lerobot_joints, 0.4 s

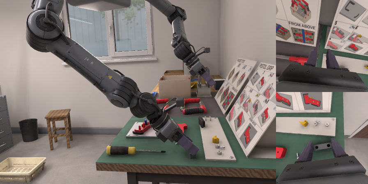R joints 6 35 -53 74 -1 -9 -145, 440 -197 33, 61 36 -71, 52 -86 0, 59. L joints 42 53 -100 109 9 -66 -79, 431 253 177, 62 17 -77, 27 -96 0, 31. Torso joints 648. Base. Camera 638 -922 350, -46 87 -17, 89 45 -6
{"right_j1.pos": 5.5, "right_j2.pos": 34.9, "right_j3.pos": -52.8, "right_j4.pos": 73.9, "right_j5.pos": -1.1, "right_j6.pos": -8.6, "right_j7.pos": -144.6, "right_grip.pos": 63, "left_j1.pos": 41.9, "left_j2.pos": 52.9, "left_j3.pos": -100.0, "left_j4.pos": 109.0, "left_j5.pos": 9.3, "left_j6.pos": -65.8, "left_j7.pos": -79.4, "left_grip.pos": 33, "t1.pos": 647.6, "forward.pos": 0.0, "left.pos": 0.0, "turn_left.pos": 0.0}

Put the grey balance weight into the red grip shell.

{"right_j1.pos": 2.9, "right_j2.pos": 41.5, "right_j3.pos": -51.3, "right_j4.pos": 88.6, "right_j5.pos": -1.7, "right_j6.pos": -17.1, "right_j7.pos": -141.6, "right_grip.pos": 57, "left_j1.pos": 41.9, "left_j2.pos": 52.9, "left_j3.pos": -100.0, "left_j4.pos": 109.1, "left_j5.pos": 9.3, "left_j6.pos": -65.8, "left_j7.pos": -79.4, "left_grip.pos": 33, "t1.pos": 647.7, "forward.pos": -0.1, "left.pos": 0.1, "turn_left.pos": 0.0}
